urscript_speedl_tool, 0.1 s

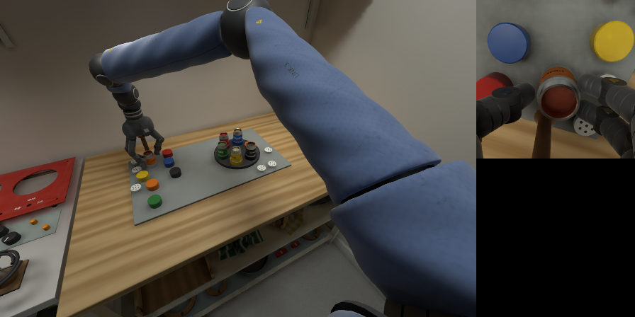R -383 501 628, 0 100 -1, -74 -1 -68, 42, tips 0 -33 176, 15 32 178, -15 32 178. Base. Camera 1433, 0 64 77, 100 0 0

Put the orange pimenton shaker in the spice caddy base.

speedl(in_tool([0.000, 0.000, 0.000, 0.00, 0.00, 0.00]), a=5)
rq_move(230)
set_thumb([0.000, 0.095, -0.036])
set_index([0.000, -0.076, -0.025])
set_middle([0.000, -0.077, -0.021])
set_base([0.000, 0.000, 0.00])
